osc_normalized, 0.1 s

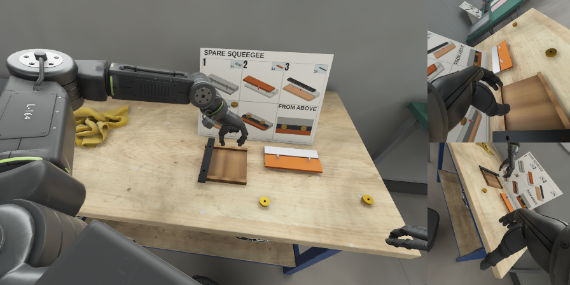R 343 -271 1007, 0 0 -100, 58 81 0, 81, tips 13 -10 103, 18 89 104, 3 90 105, -11 90 102, -24 88 86. L 500 161 964, -13 -1 -99, -61 79 7, 39, tips 12 -13 104, 20 -65 105, 5 -65 105, -8 -34 55, -18 -33 50. Base. Head 27 49. Camera 123 35 1414, 59 29 -75, 45 -89 0

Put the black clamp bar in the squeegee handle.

[0.000, 0.002, 0.001, 0.000, 0.000, 0.000, -1.00, 0.000, 0.000, 0.000, 0.000, 0.000, 0.000, 0.000, 0.000, 0.000, 0.000, 0.000, 0.000, 0.000, 0.000, 0.000, -0.059, 0.071, -0.021, -0.012, -0.065, -0.124, 0.05, 0.000, 0.000, 0.000, 0.000, 0.000, 0.000, 0.000, 0.000, 0.000, 0.000, 0.000, 0.000, 0.000, 0.000, 0.000, 0.000, 0.000, 0.000, 0.000, 0.000]
